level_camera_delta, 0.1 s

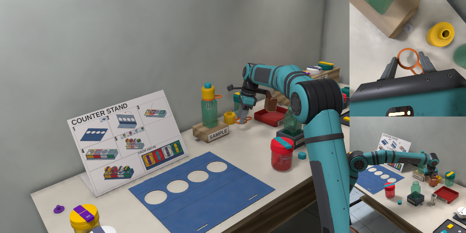R 243 674 1417, -28 96 0, 1 0 100, 57. Camera 1534, -4 41 91, 100 10 0

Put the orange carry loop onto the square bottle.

R527442481500515503494
